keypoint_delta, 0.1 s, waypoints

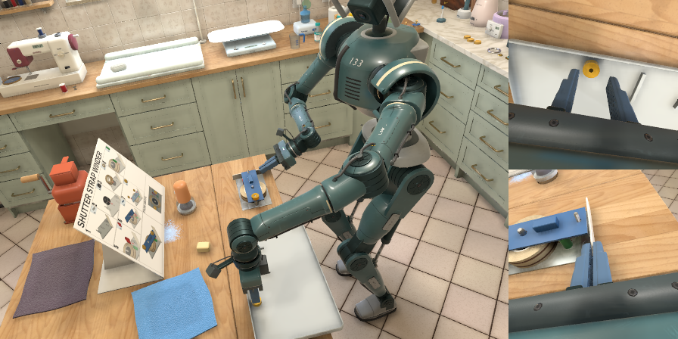R -76 857 1107, -88 45 -16, -18 0 98, 3. L -105 824 565, 0 100 0, -13 0 99, 38. Base. Camera 880, -8 61 79, 99 13 0

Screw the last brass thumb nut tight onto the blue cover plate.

R499499499500502507501501498 L501506498497501497501500498 B499500500
